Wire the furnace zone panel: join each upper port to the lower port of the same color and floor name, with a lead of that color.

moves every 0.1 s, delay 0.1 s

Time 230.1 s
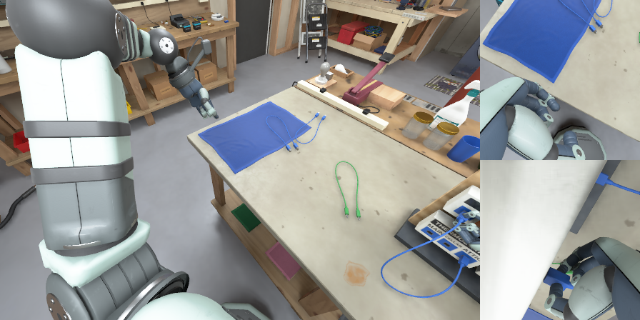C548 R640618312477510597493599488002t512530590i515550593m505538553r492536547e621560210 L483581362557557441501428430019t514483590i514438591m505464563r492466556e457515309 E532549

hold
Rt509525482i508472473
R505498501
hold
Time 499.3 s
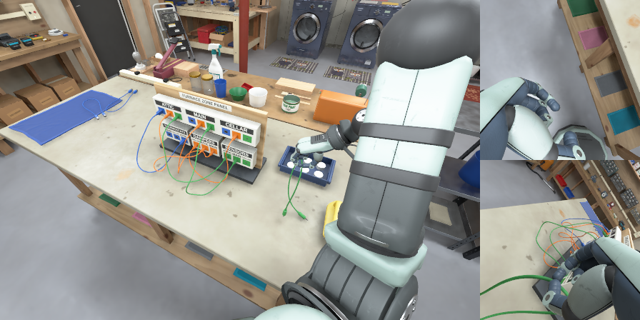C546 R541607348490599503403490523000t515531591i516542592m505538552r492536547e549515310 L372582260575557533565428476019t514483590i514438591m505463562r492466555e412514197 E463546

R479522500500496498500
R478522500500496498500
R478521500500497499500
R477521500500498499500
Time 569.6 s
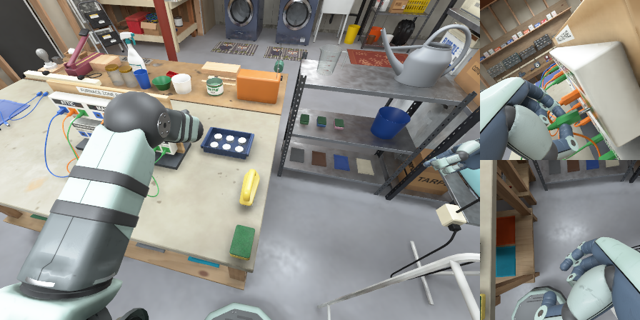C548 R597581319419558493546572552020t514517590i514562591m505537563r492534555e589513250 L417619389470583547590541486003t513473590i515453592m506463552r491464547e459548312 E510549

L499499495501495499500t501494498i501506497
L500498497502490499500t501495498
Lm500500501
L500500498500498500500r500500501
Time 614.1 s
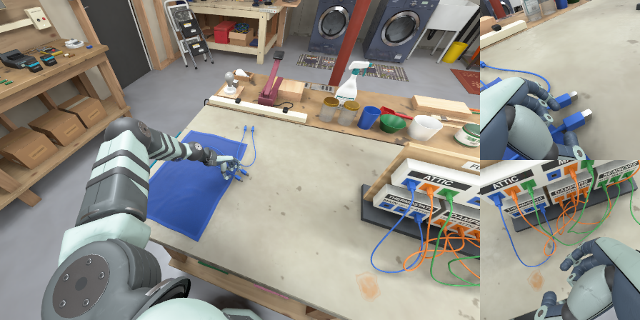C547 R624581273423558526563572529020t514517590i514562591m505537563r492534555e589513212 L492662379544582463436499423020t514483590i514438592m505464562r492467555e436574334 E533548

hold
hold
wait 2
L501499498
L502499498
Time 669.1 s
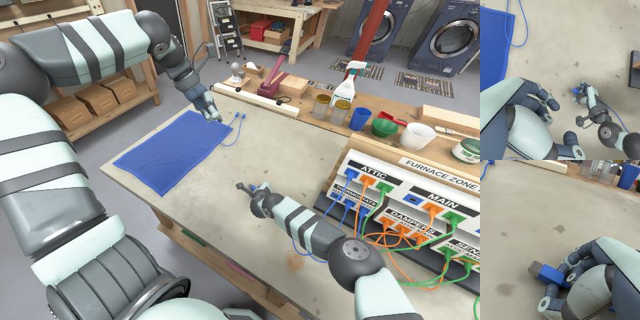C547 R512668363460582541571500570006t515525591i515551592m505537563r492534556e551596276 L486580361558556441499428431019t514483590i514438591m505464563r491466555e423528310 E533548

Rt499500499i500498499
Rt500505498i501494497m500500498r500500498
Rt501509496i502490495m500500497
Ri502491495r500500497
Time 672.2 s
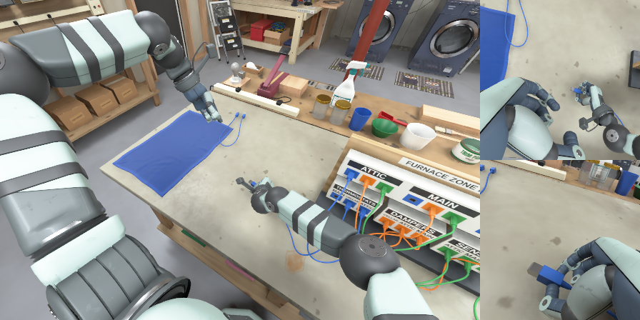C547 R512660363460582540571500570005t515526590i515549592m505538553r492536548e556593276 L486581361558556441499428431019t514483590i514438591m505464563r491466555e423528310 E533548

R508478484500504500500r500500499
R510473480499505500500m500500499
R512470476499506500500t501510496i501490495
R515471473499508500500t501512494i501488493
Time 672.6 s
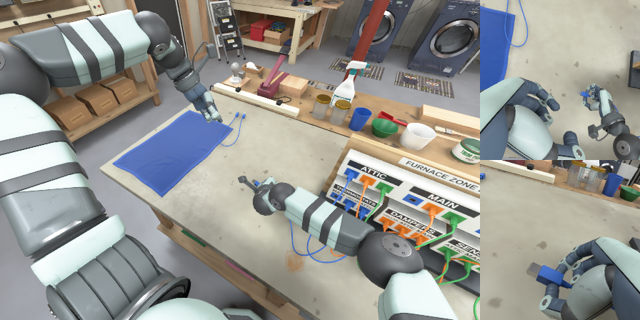C547 R516652357463583542575500566005t515526590i516549592m505538553r492536547e563590276 L486581361558556441499428431019t514483590i514438591m505464563r491466555e423528310 E533548

R516473471499509500500t501513494i501487492
R515478473500508500500t501515492i501486490
R512483478500506500500t502516491i501484489e502492501
R510485480499506500500t502517491e497460508
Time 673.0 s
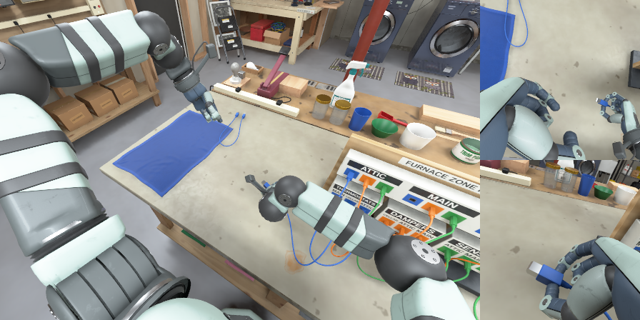C547 R523640346468583546583501556005t515526590i517549592m505538552r492536547e569590274 L486581361558556441499428431019t514483590i514438591m505464563r491466555e423528310 E533548

R512485477499507500500e492434509
R518481470499510499500e487425503
R523478464499512499500e485431496
R524476462499513500500e486440490
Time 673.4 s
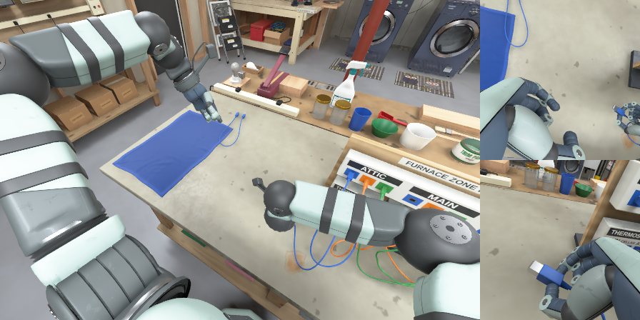C547 R529634335473583549588501547005t515526591i516549592m505538552r492536547e567566276 L486581361558556441499428431019t514483590i514438591m505464563r491466555e423528310 E533548

R525477462499513500500e488449487
R525478462498512500500e489453483
R525479464498512500500e489455480
R527482465499513500500e489459478
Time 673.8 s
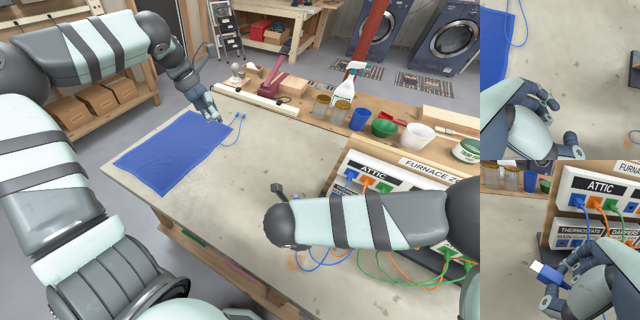C547 R541624320483584552595500530005t515526591i516549592m505538552r492536547e562541271 L486581361558556441499428431019t514483590i514438591m505464563r491466555e423528310 E533548

R530486466499513500500e490464477
R534490469498513501500e491468476
R538493471498513501500e500477480
R539494471499513500500t502516492i503485490e504483482 L501499498
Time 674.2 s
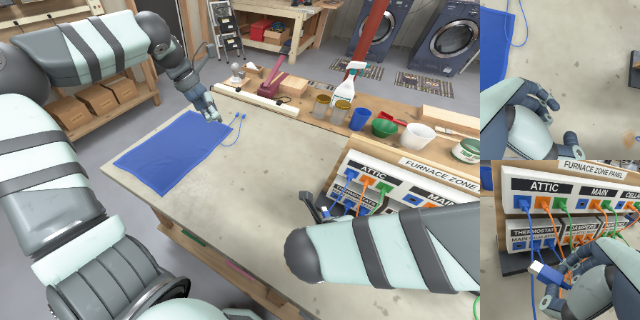C547 R556618306494585553599501510005t515526591i516549592m505538552r492536547e557525260 L486581361558556441499428431019t514483590i514438591m505464563r491466555e423528310 E533548

R540494471499514500500t501513493i502487492e507486483
R540494472498514500500t500508496i501492495
R540494472498513499500t500508496
R540494472499513499500
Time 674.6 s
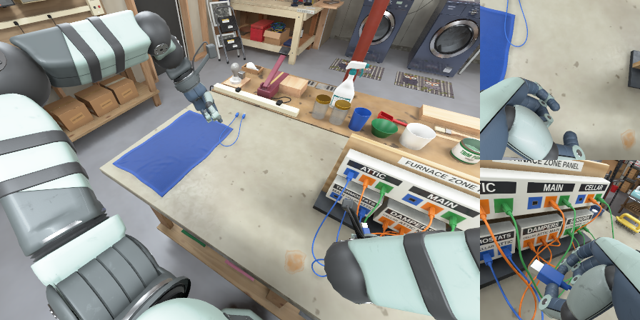C547 R574615294505586551599501489005t516526591i515549592m505538552r492536547e562518252 L486581361558556441499428431019t514483590i514438591m505464563r491466555e423528310 E533548

R540495473499514499500
R540497475499513500500
R539498478499512500500
R539500482499511499500e526506488
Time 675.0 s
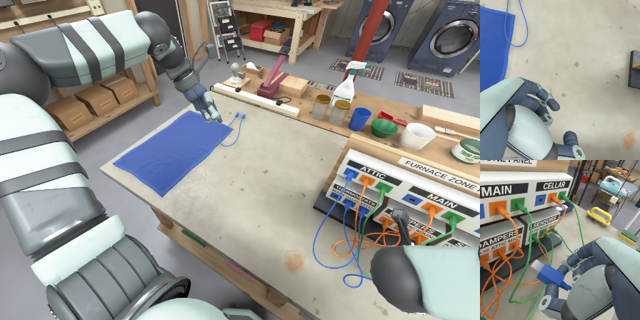C547 R592613283515587548595500470005t515526591i515549592m505538552r492536547e572516245 L486581361558556441499428431019t514483590i514438591m505464563r491466555e423529310 E533548

R539503487499510499500
R539505490499510500500
R538505491499510500500
R538506492499509499500
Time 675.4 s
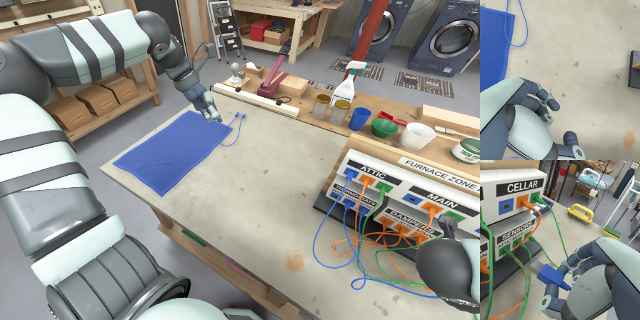C547 R609614277523587543589499455005t515526591i515549592m505538552r492536547e582519240 L485580361558556441499428431019t514483590i514438591m505464563r491466555e423528310 E533548

R537506494499508499500
R535506497500508500500
R532505502500507500500
R528505509500504499500
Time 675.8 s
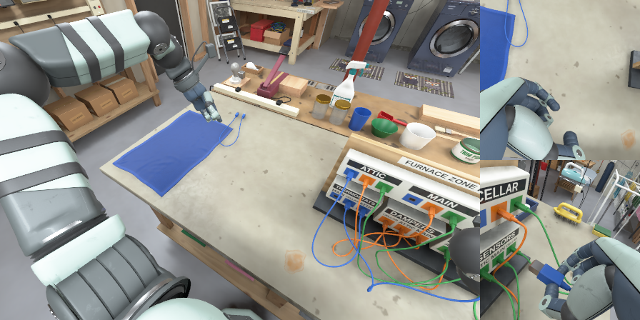C547 R625617276529588539582498443005t515526591i515549592m505538552r492536547e590523238 L485580361558556441499428431019t514483590i514438591m505464563r491466555e423528310 E533548

R524504515500502499500
R520503521500501500500
R517502522
R513501519t500509496
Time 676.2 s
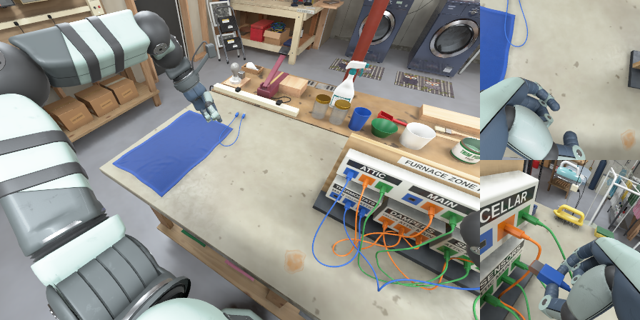C547 R637619283531588537580498440005t515526591i515549592m505538552r492536547e592528242 L485580361558556441499428431019t514483590i514438591m505464563r491466555e423528310 E533548

R510501515
R507500509
R504500504
hold
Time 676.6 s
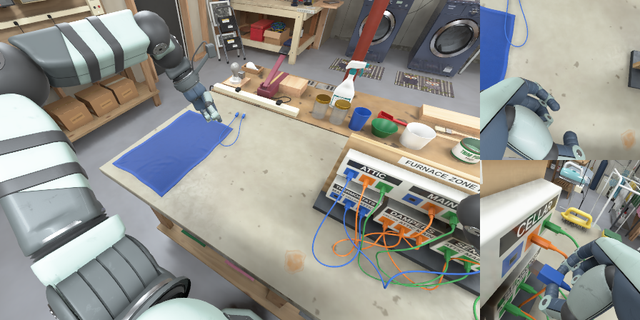C547 R641620290530588537580498440005t515526591i515549592m505538552r492536547e592532246 L485580361558556441499428431019t514483590i514438591m505464563r491466555e423528310 E533548

hold
hold
E488500
E461501
E427502
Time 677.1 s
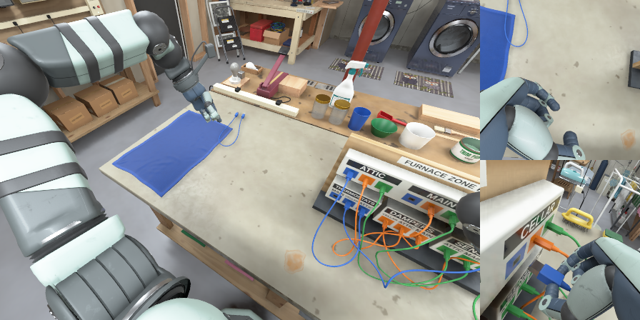C547 R641620292530588538581498441005t515526591i515549592m505538552r492536547e592532247 L484580361558556441500428431019t514483590i514438591m505464563r491466555e422528309 E533548

E399503
E385503
E390503
E412502
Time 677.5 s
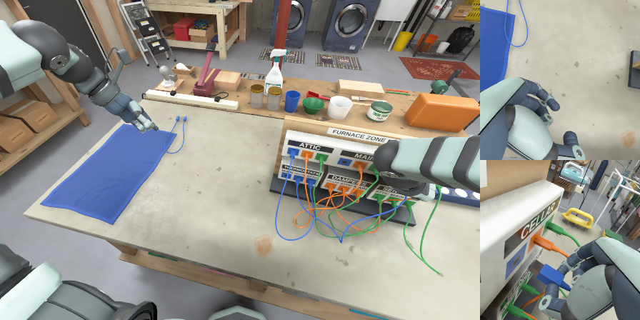C548 R609619340514588546597498474005t515526591i515549592m505538552r492536547e580532280 L438580346576556467525428435019t514483590i514438591m505464563r491466555e399528276 E511548

R501499499 E447502
hold
hold
L501499499500501501500
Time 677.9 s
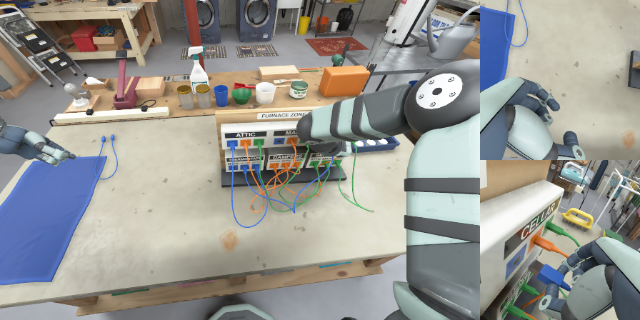C548 R572619368500588548600498504005t515526591i515549592m505538552r492536547e562531302 L406580323582556491543428446019t514483590i514438591m505464563r491466555e390528244 E494549

hold
L501499499500500500500
hold
hold
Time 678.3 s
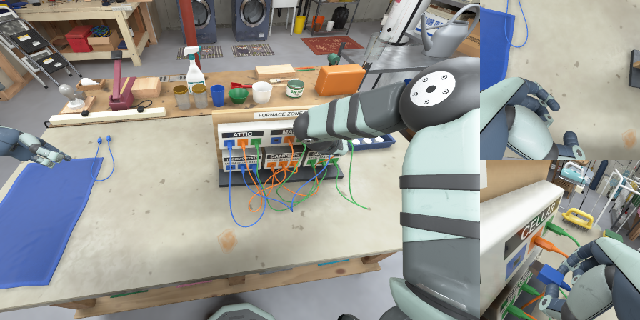C548 R570619368499588548600498505005t515526591i515549592m505538552r492536547e561531302 L405580322582556491544428446019t514483590i514438591m505464563r491466555e390528243 E493549

R501500501498498499500
R500500503496497498500
R500500504496496498500
R500500504496496499500
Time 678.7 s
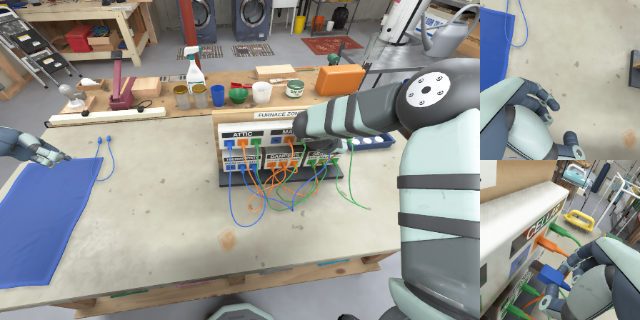C548 R570619369500589545600496508005t515526591i515549592m505538552r492536547e560532303 L405580322582556491544428446019t514483590i514438591m505464563r491466555e390528243 E493549

R501500503
R501499503 L502499498
R501499502
R500500501
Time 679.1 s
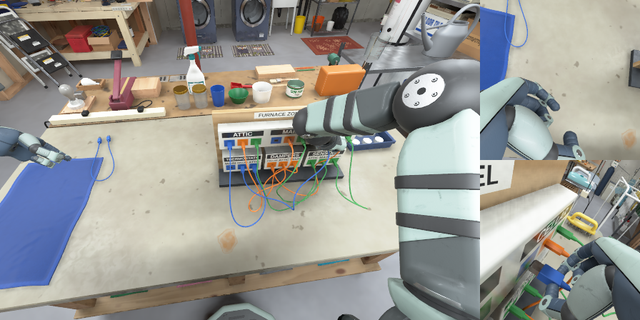C548 R570619371499591542599496511005t515526591i515549592m505538552r492536547e560532303 L405580322582556491544428446019t514483590i514438591m505464563r491466555e390528243 E493549

R500500501
R501499501
R502499501
R502500501
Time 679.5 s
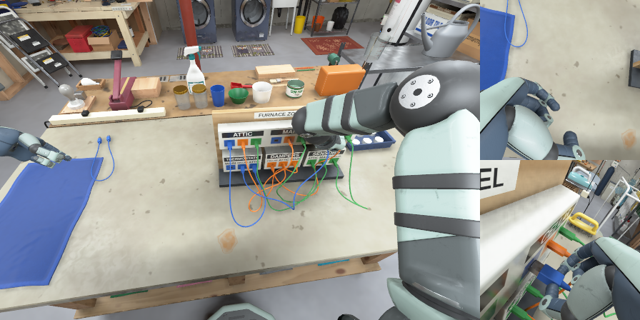C548 R570619372499591542599496511005t515526591i515549592m505538552r492536547e559533304 L405580322582556491543428446019t514483590i514438591m505464563r491466555e390528243 E493549

R501500501
R500499502
R500499504
R501500499t500510495i502489494
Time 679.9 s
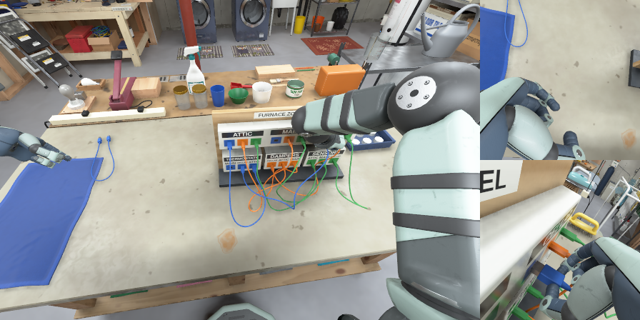C548 R570619373499591542599496511005t515526590i515549592m505538552r492536547e559533304 L405580322582556491544428446019t514483590i514438591m505464563r491466555e390528243 E493549

Rt501512495i502488493
hold
Ri501488493
hold
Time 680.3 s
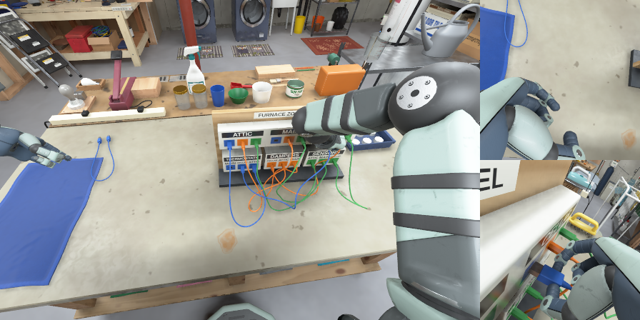C548 R570620373499591542599496511004t514526590i522549593m505538552r492536547e559533304 L405580322582556491544428446019t514483590i514438591m505464563r491466555e390528243 E493549

hold
Rt503511494i497487491
R499499499t504512494i498486491
Rt504514493i499485489
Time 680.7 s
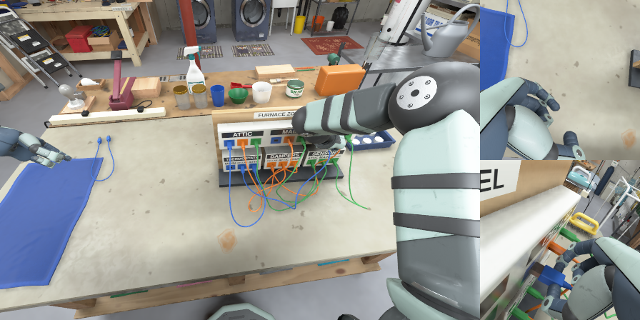C548 R570619373499591542599496511004t514527590i519549593m505538552r492536547e559533304 L405580322582556491544428446019t514483590i514438591m505464563r491466555e390528243 E493549

Ri501485490
R501499498t503510496i501490494
R501499495499501500500t502508496i501492495
R501499493497505501500
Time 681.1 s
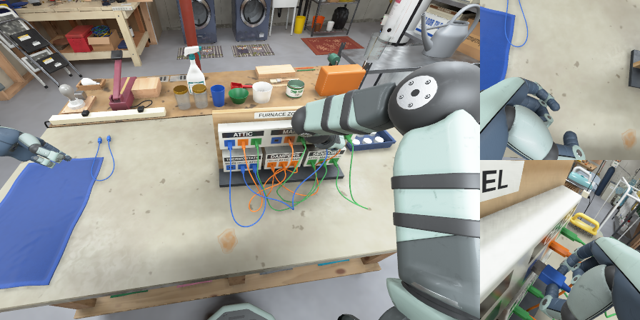C548 R570619373499591542599496511005t515526591i516549592m505538552r492536547e559533304 L405580322582556491543428446019t514483590i514438591m505464563r491466555e390528243 E493549

R500498495495510503500i501492496
R498498497494512503500
hold
hold
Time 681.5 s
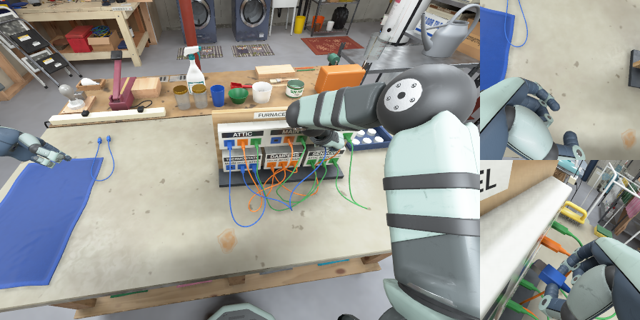C548 R569619371502593536600499498005t515526591i515549592m505538552r492536547e556534305 L405580322582556491544428446019t514483590i514438591m505464563r491466555e390528243 E493549

R502499498500500500500
hold
hold
hold
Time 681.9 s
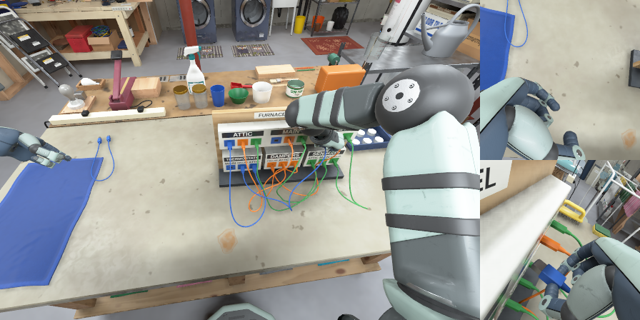C548 R569619371502594535600499498005t515526591i515549592m505538552r492536547e556535305 L405580322582556491544428446019t514483590i514438591m505464563r491466555e390528243 E493549

R501500500500498500500
R502500500501493498500
R503500499502489497500
R503500499502488497500
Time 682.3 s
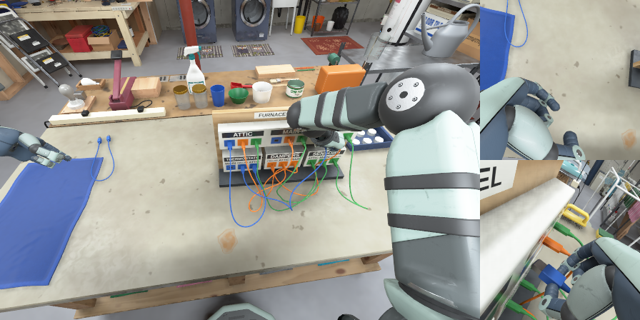C549 R569619371501593536600497505005t515526591i515549592m505538552r492536547e557534304 L405580322582556491543428446019t514483590i514438591m505464563r491466555e390528243 E493549

R503500499502489497500
R503500500502490497500
R503501501501492498500
R501500502
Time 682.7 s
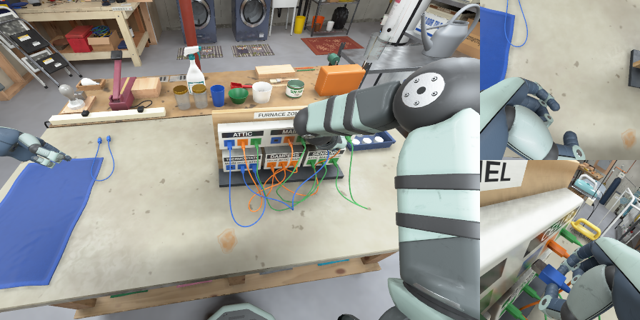C548 R570619371499592539598492521005t516526591i515549592m505538552r492536547e559532303 L405580322582556491543428446019t514483590i514438591m505464563r491466555e390528243 E493549

hold
R500499501
R501499501
R501500501
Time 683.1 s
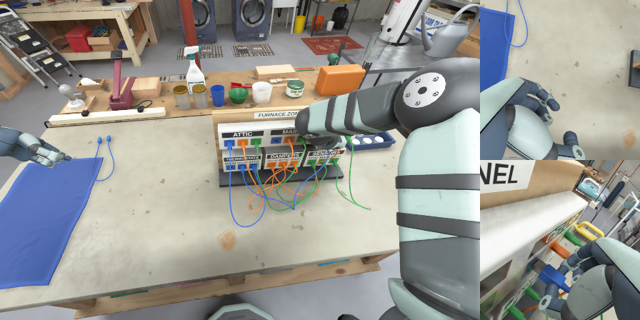C548 R570619373499592539597492522005t516526591i515549592m505538552r492536547e560532303 L405580322582556491543428446019t514483590i514438591m505464563r491466555e390528243 E493549

R502501501
R501500501
R501499502
R500500504t501510496i502491495
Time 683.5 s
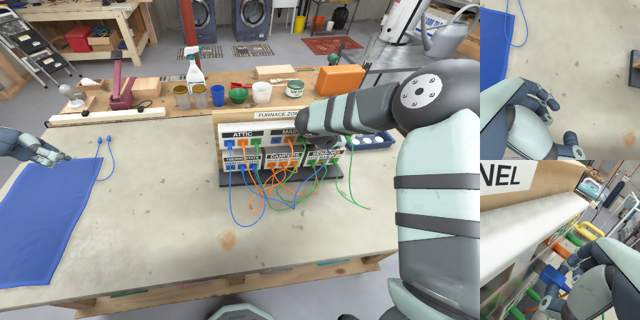C548 R570619373499592539597492522005t515526591i515549592m505538552r492536547e559532303 L405580322582556491543428446019t514483590i514438591m505464563r491466555e390528243 E493549

R501500499t502512495i502489494
Rt502513494i502488493
hold
hold
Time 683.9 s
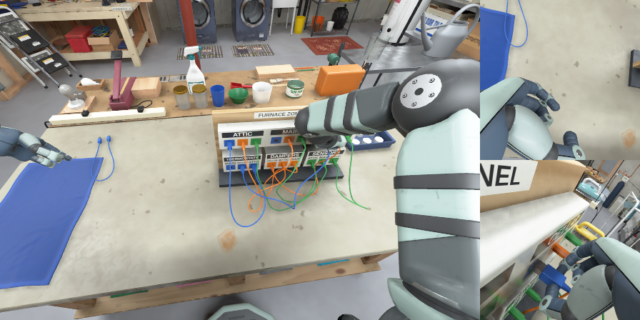C548 R570619373499592539597492522005t515526591i518549592m505538552r492536547e559532303 L405580322582556491543428446019t514483590i514438591m505464563r491466555e390528243 E493549

Ri499487492
hold
Rt503513494i499486491
Rt503510495i502490494
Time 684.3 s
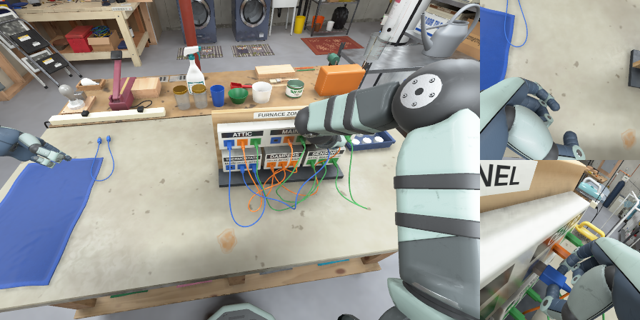C548 R570619373499592539597492522005t514526591i515549592m505538552r492536547e559532303 L405580322582556491544428446019t514483590i514438591m505464563r491466555e390528243 E493549

hold
Rt502512494i501489493
Rt502514493i501487491
Ri501487492
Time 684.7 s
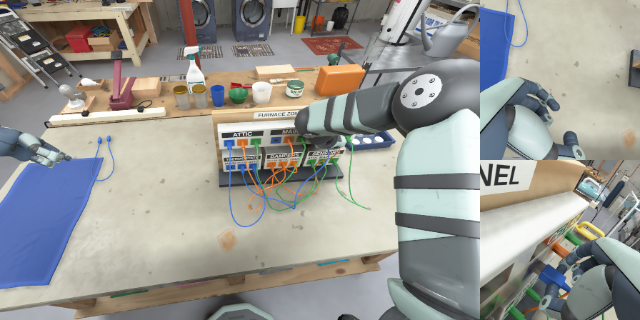C548 R570619373499592539597492522005t515526591i516548592m505538552r492536547e559532303 L405580322582556491544428446019t514483590i514438591m505464563r491466555e390528243 E493549

Rt502510496i501491495
Rt502512494i501489493
hold
hold
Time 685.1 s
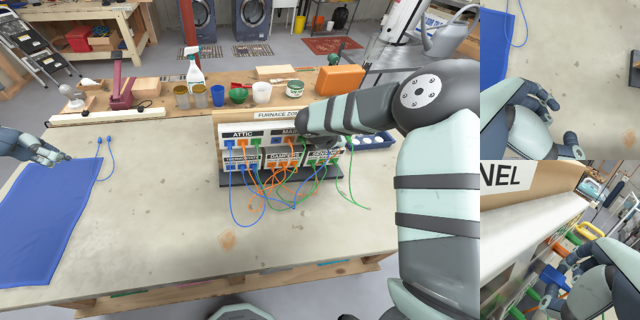C548 R570619373499592539597492522005t516526591i519549592m505538552r492536547e559532303 L405580322582556491544428446019t514483590i514438591m505464563r491466555e390528243 E493549

Rt502513493i498486490
Rt502515493i497484489
Rt503516492i499483488
Ri503484490
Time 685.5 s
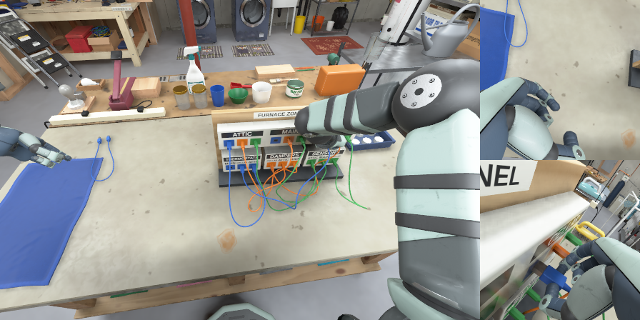C548 R570619373499592539597492522005t516526591i515549592m505538552r492536547e559532303 L405580322582556491544428446019t514483590i514438591m505464563r491466555e390528243 E493549

Rt502514494i503488493
hold
Rt501509496i502492495
hold
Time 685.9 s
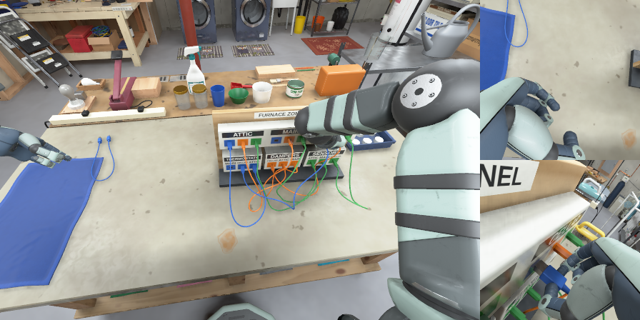C548 R570619373499592539597492522005t516526591i515549592m505538552r492536547e559532303 L405580322582556491544428446019t514483590i514438591m505464563r491466555e390528243 E493549

hold
R500500499500503500500t501508496
R499500499499508501500
R498500500498511501500
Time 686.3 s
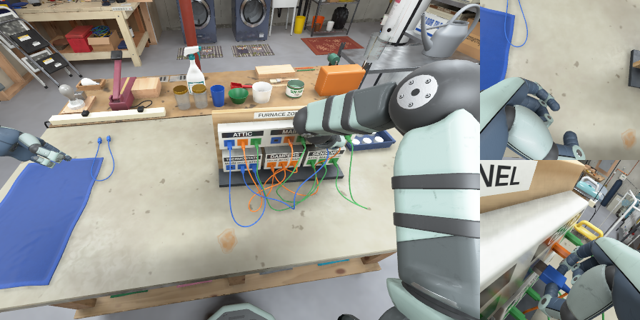C548 R570619373500592539598492519005t516526591i516549592m505538552r492536547e559533304 L405580322582556491544428446019t514483590i514438591m505464563r491466555e390528243 E493549

R498499500497511501500
R499500500498508501500t501510496i501491495
Rt502512495i502489494
Rt502513494i502488493
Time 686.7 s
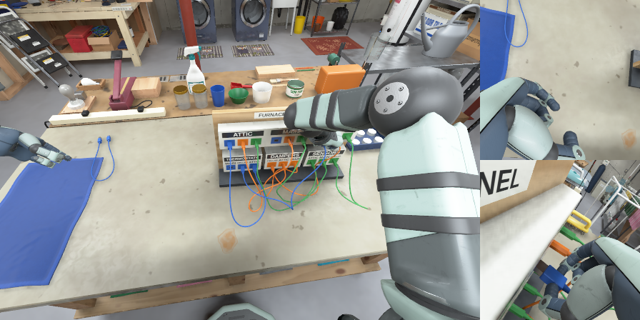C548 R569619373504593535600494506005t516526590i516549592m505538552r492536547e554536306 L405580322582556491543428446019t514483590i514438591m505464563r491466555e390528243 E493549

R500499500t502515493i501485490
R497498500t502516492i498483488
R497497499t503513494i501486491
R500497499i502487492
